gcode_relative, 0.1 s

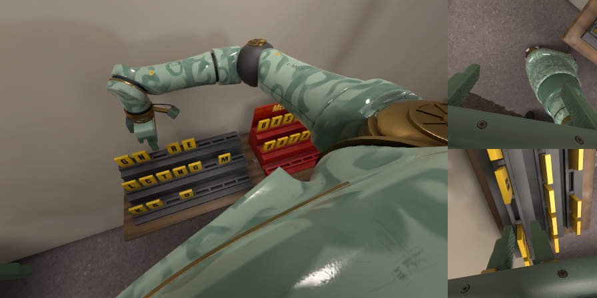R 483 -57 1023, 2 9 -100, -94 33 1, 23. L 312 328 1070, 0 0 -100, 0 -100 0, 110. Base. Head -38 56. Camera 94 -44 1456, 44 -34 -83, -61 -79 0

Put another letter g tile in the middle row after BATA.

T1 G91 G1 X10.2 Y22.1 Z1.2
